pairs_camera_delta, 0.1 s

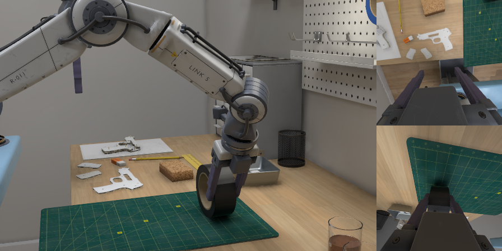R 74 141 1016, -14 76 63, -94 9 -32, 48. L -285 -101 1254, 2 98 20, 23 19 -95, 80. Camera 409, -2 -98 -20

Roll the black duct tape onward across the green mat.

R: position x=+0 y=+3 z=+0 rotation rx=-0.7 ry=+0.0 rz=-0.2 grip=-2 | L: position x=+0 y=+0 z=+0
